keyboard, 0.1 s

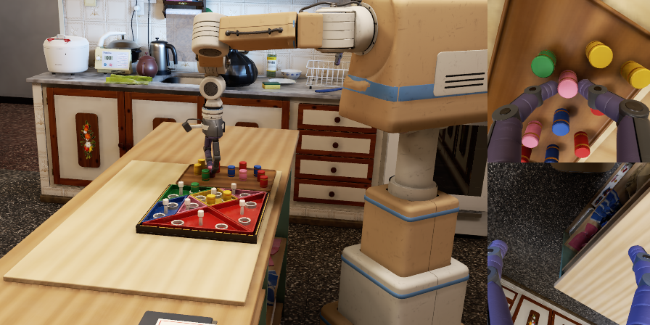R 363 258 1865, 0 100 0, -89 0 -46, 126, tips 0 -74 146, 0 74 147. L -80 543 1619, 0 100 0, -35 0 94, 19, tips 0 17 147, 0 -18 147. Base. Camera 1430, 1 31 95, 100 -3 0

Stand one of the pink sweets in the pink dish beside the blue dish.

L> x16 thumb 0 -3 -1 index 0 5 -2
